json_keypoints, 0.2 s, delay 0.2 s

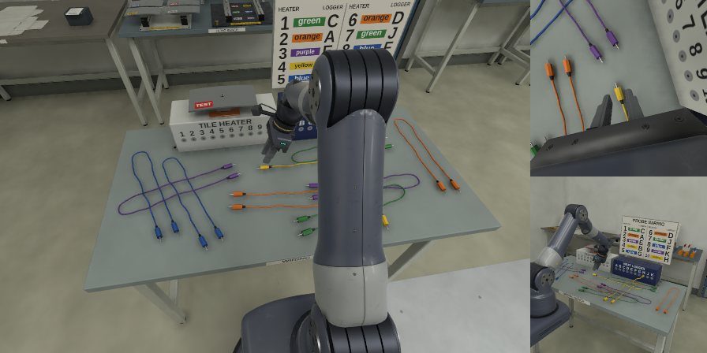R 583 63 61, 2 35 -94, 100 -3 1, 26. Base. Head -9 50. Camera 17 161 648, 63 -11 -77, -15 -99 1
{"arm": {"points": [580.4, 20.1, 173.1, 559.3, 63.2, 60.8, 605.7, 61.8, 61.1]}, "base": [0.0, 0.0, 0.000], "head": [-0.151, 0.879]}

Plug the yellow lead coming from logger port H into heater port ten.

{"arm": {"points": [580.8, 20.4, 167.7, 559.1, 63.4, 55.4, 605.5, 62.2, 55.6]}}
